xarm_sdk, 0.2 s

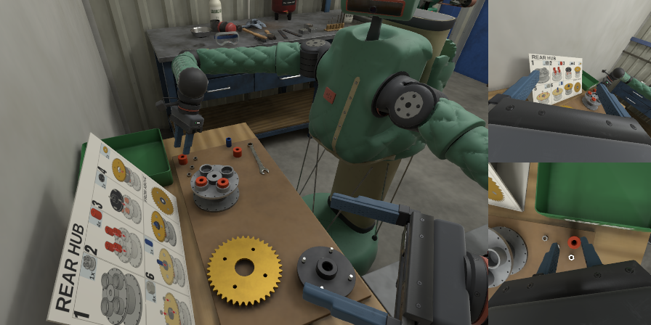R 723 -75 80, 33 9 -94, 25 -97 0, 42. L 714 550 346, 59 -80 -7, -79 -60 12, 110. Camera 883 673 616, -35 -69 -63, -88 47 -1
right.set_servo_cartesian([722.6, -74.9, 79.7, -179.8, -20.1, 14.2])
right.set_gripper_position(325)
left.set_servo_cartesian([714.1, 550.5, 345.8, 120.4, -82.0, 6.3])
left.set_gripper_position(850)

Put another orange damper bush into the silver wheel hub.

right.set_servo_cartesian([722.4, -80.0, 68.4, -180.3, -19.6, 13.7])
left.set_servo_cartesian([714.4, 551.0, 345.8, 120.6, -82.1, 6.2])
